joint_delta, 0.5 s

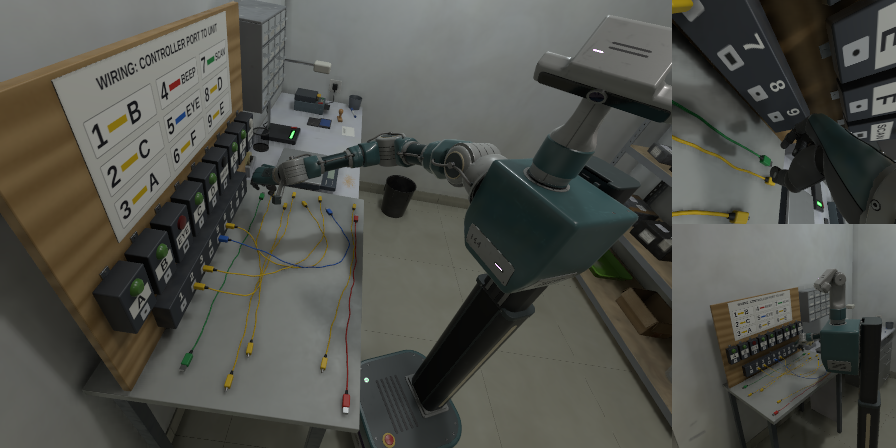R joints 2 68 -13 88 14 -60 46, 473 -620 866, -11 -48 -87, 86 -49 16, 18, tips 15 24 124, 15 70 125, 6 43 74, -10 40 66, -21 39 60. Torso joints 730. Base. Camera 610 337 1562, -32 -69 -65, -94 30 15

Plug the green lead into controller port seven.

R566480418412420556371499t500500500i500499500m500500500r500500500l500500500 B500500500
